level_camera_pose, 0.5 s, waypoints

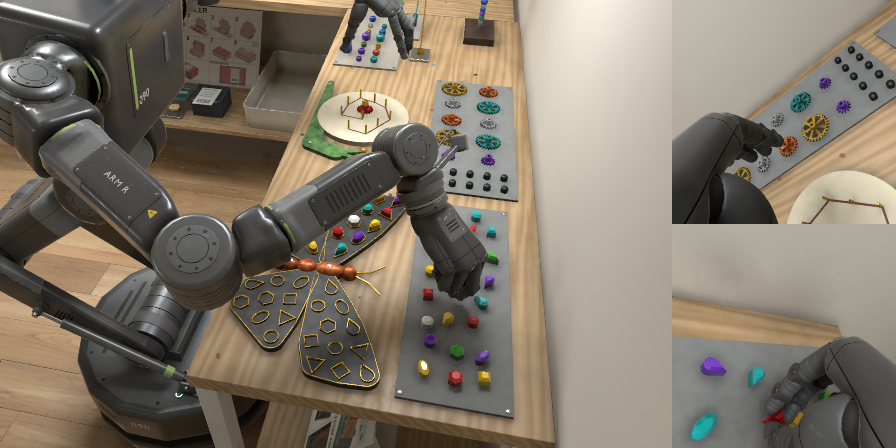R 174 642 539, 0 100 0, 68 0 -74, 4, tips 15 37 124, 24 55 126, 6 56 126, -10 40 62, -21 40 56. L 75 506 1014, 0 100 0, -98 0 20, 96, tips 15 12 123, 21 -106 124, 4 -106 125, -13 -107 122, -28 -104 102. Base. Camera 1467, 0 69 72, 100 0 0
R543660385500600500568500426004t500500500i500500500m500500500r500500500l500500500 L519627503500600500402500520096t500500500i500500500m500500500r500500500l500500500 B500500500

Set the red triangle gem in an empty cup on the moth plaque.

R523658371500600500546500411000t500507498i500498499m500497498r500501499 L519626503
